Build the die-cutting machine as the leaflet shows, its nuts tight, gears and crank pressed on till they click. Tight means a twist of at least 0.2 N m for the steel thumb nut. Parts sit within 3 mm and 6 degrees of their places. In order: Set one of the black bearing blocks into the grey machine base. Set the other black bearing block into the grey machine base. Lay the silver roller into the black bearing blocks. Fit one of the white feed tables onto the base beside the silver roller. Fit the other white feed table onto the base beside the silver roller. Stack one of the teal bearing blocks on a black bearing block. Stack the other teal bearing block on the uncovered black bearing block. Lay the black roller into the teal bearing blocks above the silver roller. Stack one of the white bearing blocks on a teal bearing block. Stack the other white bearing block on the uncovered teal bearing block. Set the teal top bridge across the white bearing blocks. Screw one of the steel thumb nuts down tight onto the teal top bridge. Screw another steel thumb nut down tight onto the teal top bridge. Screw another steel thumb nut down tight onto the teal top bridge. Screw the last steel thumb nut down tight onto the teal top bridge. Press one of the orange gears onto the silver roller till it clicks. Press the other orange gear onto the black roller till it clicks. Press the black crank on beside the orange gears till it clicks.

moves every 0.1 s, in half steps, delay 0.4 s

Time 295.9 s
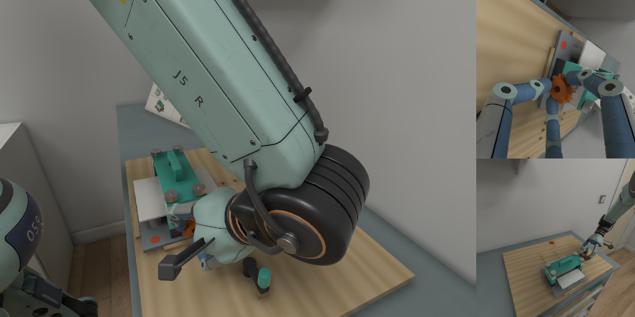C529 R486577325451569554490435575026t500485645i524509647m478507647e455476313

R490506521
R495504512
hold
hold
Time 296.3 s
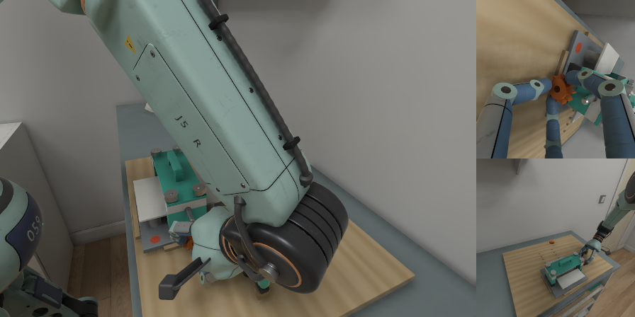C529 R484586327454569555489433574026t500485645i524509647m478507647e458480312

R500498500
hold
hold
hold
hold
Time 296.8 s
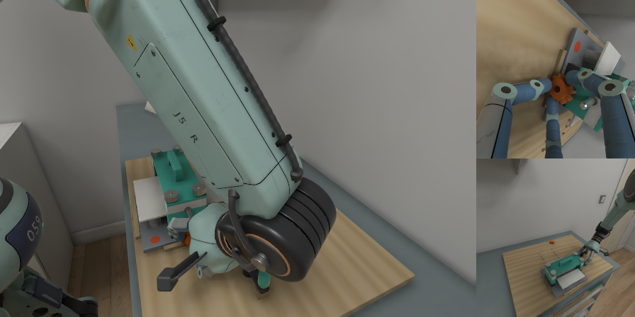C529 R484587329454569555488434574026t500485645i524509647m478507647e458479313

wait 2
R502500504504496496500
R501498506509494491500
R501498506507494493500
R499498506502498496500
R497500508
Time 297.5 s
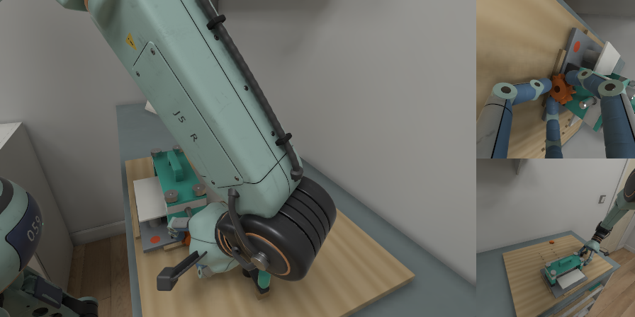C529 R484587329454569555488433574026t500485645i524509647m478507647e458479313

R495500508
R495500508
R497500508
R497500510
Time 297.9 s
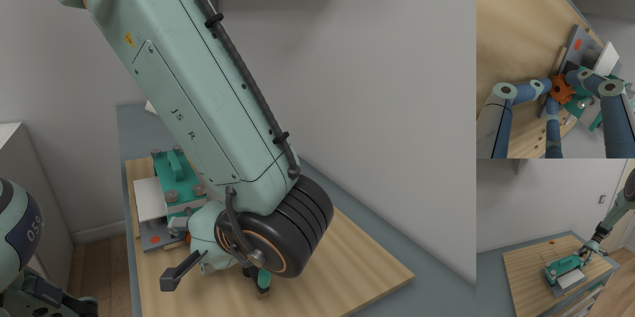C529 R484586331455569557483431571026t500485645i524509647m478507647e457479314

R495500510
R495500510
R497500510
R497500510
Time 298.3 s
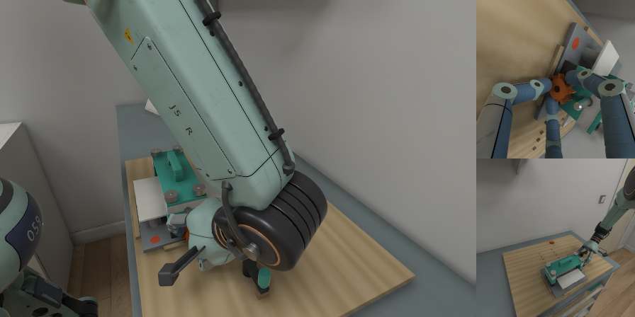C529 R483587332455569557483431571026t500485645i524509647m478507647e457478315

R495500510
hold
R500500500
hold
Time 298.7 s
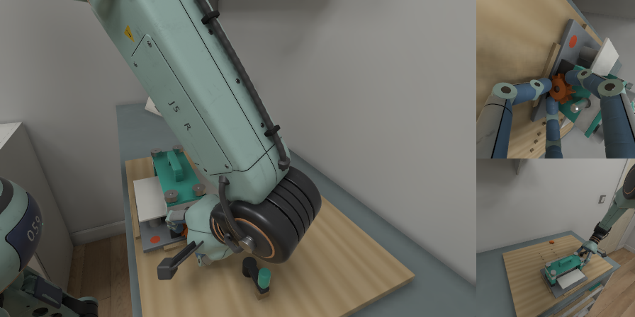C529 R482587334455569557483431571026t500485645i524508647m478506647e457477316

Ri488500497
R500500500
hold
hold
